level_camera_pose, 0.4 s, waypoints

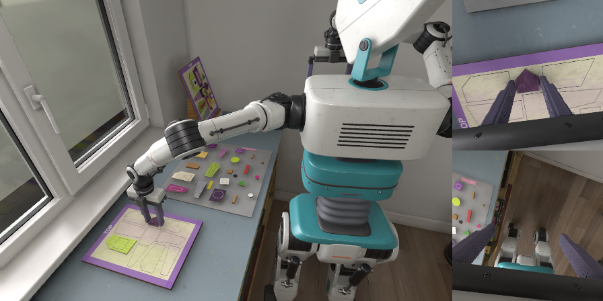R 385 439 999, 0 100 0, 99 0 -14, 128. L -306 804 659, 0 100 0, 95 0 -31, 49. Base. Camera 1590, -2 59 81, 100 4 0
R596610500500600500599500486128 L423701415500600500595500469049 B500500500

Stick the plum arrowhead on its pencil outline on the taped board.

L423699415
